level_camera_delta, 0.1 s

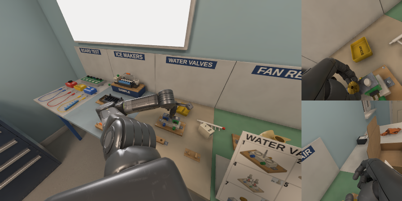R 552 245 146, 27 57 77, 94 0 -33, 19, tips 17 23 106, 17 71 108, 6 43 74, -10 40 66, -21 39 59. L 117 474 449, 0 100 0, -42 0 -91, 22, tips 16 -28 125, 24 -64 126, 7 -66 126, -10 -40 66, -22 -39 60. Base. Head 72 38. Camera 579, -2 62 78, 100 4 0

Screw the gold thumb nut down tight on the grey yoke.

R500500500500500500501t500500500m500500500r500500500l501500499 L500500500500539500481t503468486i497516494m499517492r500500497l501500497 B500500500 E500500
